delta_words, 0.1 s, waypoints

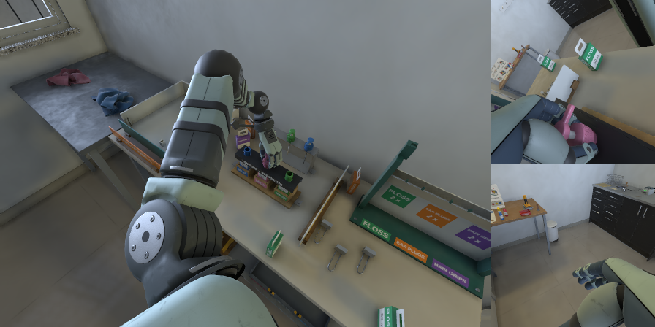R 549 190 -175, 68 73 12, -6 21 -97, 81, tips 13 -10 103, 18 89 104, 3 90 105, -11 90 102. L 74 572 486, 0 100 0, -50 0 87, 22, tips 18 -22 104, 17 -58 105, 3 -56 105, -10 -52 102. Base. Head 58 50. Camera 1515, 0 77 64, 100 0 0

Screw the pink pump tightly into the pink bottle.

R right 1 tipaway 0 L left 1 cw 13 close 15t492478492i500515496m501506498r500498500 B500500500 E497500
